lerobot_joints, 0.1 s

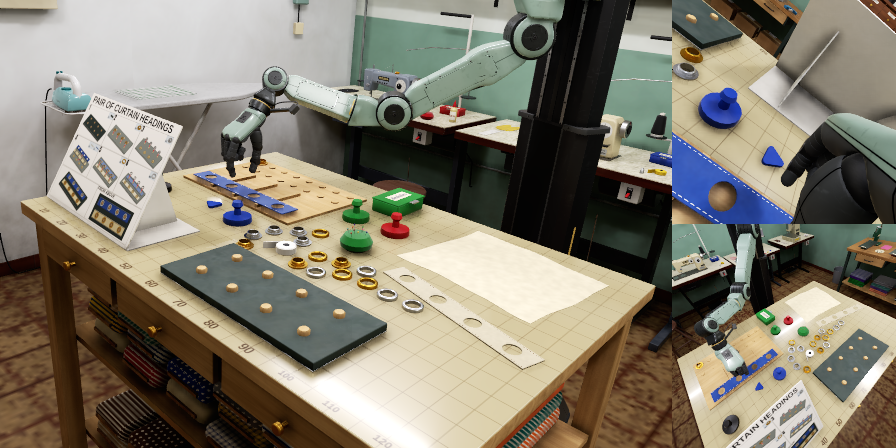R joints 31 50 55 27 -80 -47, 769 -296 82, 0 -1 -100, 96 29 0, 30, tips 19 22 149, 19 91 150, 8 52 89, -14 48 80. Torso joints 652. Base. Camera 1356 1239 595, -47 -80 -37, -87 48 7
{"j1.pos": 31.2, "j2.pos": 50.2, "j3.pos": 55.5, "j4.pos": 26.7, "j5.pos": -80.2, "j6.pos": -47.0, "grip.pos": 26, "thumb_x.pos": 19.2, "thumb_y.pos": 22.3, "thumb_z.pos": 148.6, "index_x.pos": 19.1, "index_y.pos": 90.7, "index_z.pos": 149.9, "middle_x.pos": 8.0, "middle_y.pos": 52.3, "middle_z.pos": 89.4, "ring_x.pos": -13.5, "ring_y.pos": 48.3, "ring_z.pos": 79.6, "t1.pos": 651.9, "forward.pos": 0.0, "left.pos": 0.0, "turn_left.pos": 0.0}

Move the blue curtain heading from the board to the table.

{"j1.pos": 31.0, "j2.pos": 49.8, "j3.pos": 54.9, "j4.pos": 26.7, "j5.pos": -79.2, "j6.pos": -47.4, "grip.pos": 26, "thumb_x.pos": 19.2, "thumb_y.pos": 22.7, "thumb_z.pos": 148.6, "index_x.pos": 18.9, "index_y.pos": 90.9, "index_z.pos": 149.8, "middle_x.pos": 8.1, "middle_y.pos": 52.8, "middle_z.pos": 90.1, "ring_x.pos": -13.5, "ring_y.pos": 48.3, "ring_z.pos": 79.7, "t1.pos": 651.8, "forward.pos": 0.2, "left.pos": 0.0, "turn_left.pos": 0.0}
